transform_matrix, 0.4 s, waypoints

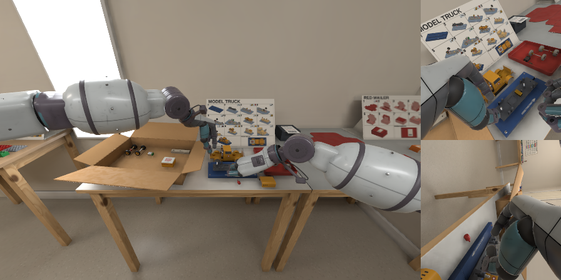R 756 -121 62, 67 21 -72, -29 96 0, 10, tips 24 36 134, 26 80 136, 9 54 93. L 812 -6 145, -11 -24 -96, -90 43 0, 10, tips 22 -36 153, 23 -79 155, 9 -54 93. Base. Head 0 28. Camera 266 0 469, 88 0 -47, 0 -100 0
right matrix: -0.686 -0.294 0.665 0.756 -0.208 0.956 0.207 -0.121 -0.697 0.004 -0.717 0.062; gripper: 0.010; thumb: 0.024 0.036 0.134; index: 0.026 0.080 0.136; middle: 0.009 0.054 0.093
left matrix: -0.411 -0.904 -0.113 0.812 -0.872 0.427 -0.241 -0.006 0.266 0.000 -0.964 0.145; gripper: 0.010; thumb: 0.022 -0.036 0.153; index: 0.023 -0.079 0.155; middle: 0.009 -0.054 0.093
base: 0.000 0.000 0.000
head: -0.001 0.488

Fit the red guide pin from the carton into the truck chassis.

right matrix: -0.678 -0.311 0.666 0.747 -0.221 0.950 0.219 -0.124 -0.701 0.001 -0.713 0.005; index: 0.026 0.080 0.135; middle: 0.009 0.055 0.093
left matrix: -0.411 -0.904 -0.114 0.812 -0.872 0.427 -0.241 -0.006 0.267 0.000 -0.964 0.145; gripper: 0.009; thumb: 0.022 -0.037 0.153
